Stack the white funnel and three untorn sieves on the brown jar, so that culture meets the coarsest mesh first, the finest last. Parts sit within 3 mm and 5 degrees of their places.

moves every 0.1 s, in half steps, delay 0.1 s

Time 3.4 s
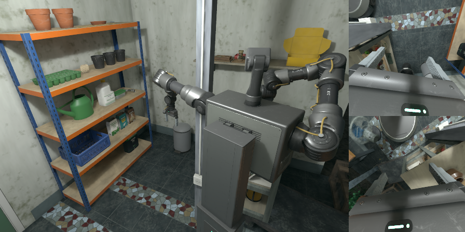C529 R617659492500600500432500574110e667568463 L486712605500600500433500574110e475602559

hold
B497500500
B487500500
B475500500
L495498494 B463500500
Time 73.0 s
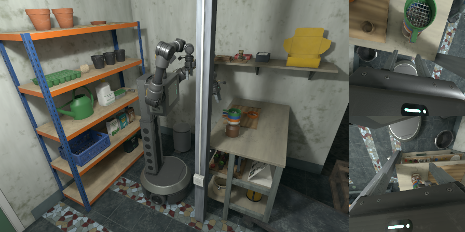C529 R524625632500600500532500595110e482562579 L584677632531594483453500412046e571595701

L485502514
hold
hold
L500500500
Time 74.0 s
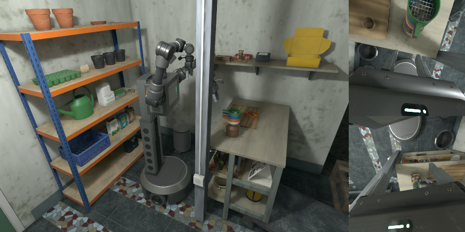C529 R525625632500600500532500595110e482562579 L582678634530594484453500412046e571594703

hold
hold
hold
hold
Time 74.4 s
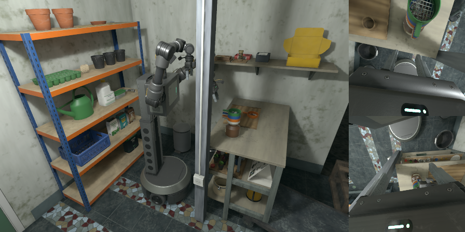C529 R525625632500600500532500595110e482562579 L582678634530594484453500412046e571594703

hold
hold
hold
hold
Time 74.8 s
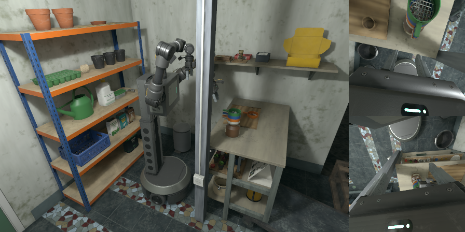C529 R525625632500600500532500595110e482562579 L582678634530594484453500412046e571594703

done
